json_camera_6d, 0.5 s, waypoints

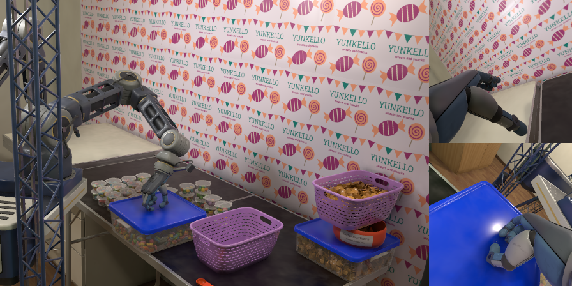R -178 207 1466, 10 97 21, -76 21 -61, 10, tips 14 23 90, 15 55 91, 6 37 62, -8 34 55. L -536 -69 1934, 47 65 60, -22 74 -63, 81, tips 13 11 103, 18 -89 104, 3 -89 105, -11 -90 102. Camera 688, 7 -96 -27
{"right": {"position": [-0.178, 0.207, 1.466], "rotation": [0.641, 0.101, -0.761, -0.761, 0.211, -0.613], "gripper": 0.010, "thumb": [0.014, 0.023, 0.090], "index": [0.015, 0.055, 0.091], "middle": [0.006, 0.037, 0.062], "ring": [-0.008, 0.034, 0.055]}, "left": {"position": [-0.536, -0.069, 1.934], "rotation": [0.855, -0.169, -0.489, -0.215, 0.744, -0.633], "gripper": 0.081, "thumb": [0.013, 0.011, 0.103], "index": [0.018, -0.089, 0.104], "middle": [0.003, -0.089, 0.105], "ring": [-0.011, -0.090, 0.102]}}

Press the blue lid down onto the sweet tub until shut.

{"right": {"position": [-0.181, 0.217, 1.470], "rotation": [0.642, 0.101, -0.760, -0.760, 0.213, -0.614], "gripper": 0.000, "thumb": [0.015, 0.030, 0.087], "index": [0.016, 0.047, 0.089], "middle": [0.005, 0.037, 0.059], "ring": [-0.008, 0.034, 0.052]}, "left": {"position": [-0.536, -0.069, 1.934], "rotation": [0.856, -0.169, -0.489, -0.215, 0.744, -0.633], "gripper": 0.081, "thumb": [0.013, 0.010, 0.104], "index": [0.018, -0.089, 0.104], "middle": [0.003, -0.089, 0.105], "ring": [-0.011, -0.090, 0.102]}}
